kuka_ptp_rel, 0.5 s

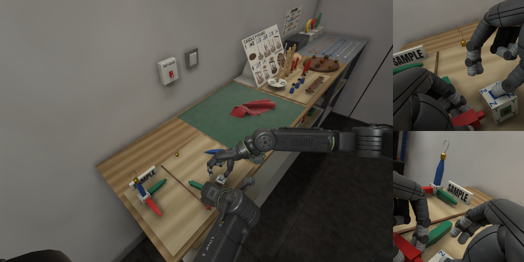R joints 46 19 -70 84 77 -33 -2, 482 110 903, -20 49 -85, 62 73 28, 27, tips 16 21 104, 20 61 105, 5 61 105, -8 34 56, -18 33 50. L joints 11 40 -50 125 -9 -80 102, 438 141 881, 29 -30 -91, -82 -57 -8, 11, tips 12 -25 104, 20 -48 106, 5 -48 105, -8 -33 51, -18 -33 46. Torso joints 792. Camera 151 293 1460, 70 -25 -67, -40 -91 -7

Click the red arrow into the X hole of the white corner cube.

R: PTP_REL {A1 0.01, A2 0.00, A3 0.02, A4 -0.04, A5 0.08, A6 -0.01, A7 -0.06}
R: GRIP(35.3)
R: SET_thumb({thumb_x -4.2, thumb_y -4.1, thumb_z -0.4})
L: PTP_REL {A1 0.05, A2 -0.05, A3 0.06, A4 -0.08, A5 0.07, A6 0.02, A7 -0.08}
L: GRIP(0.0)
L: SET_ring({ring_x 0.3, ring_y -0.7, ring_z -3.2})
L: SET_little({little_x -0.4, little_y -1.1, little_z -2.6})
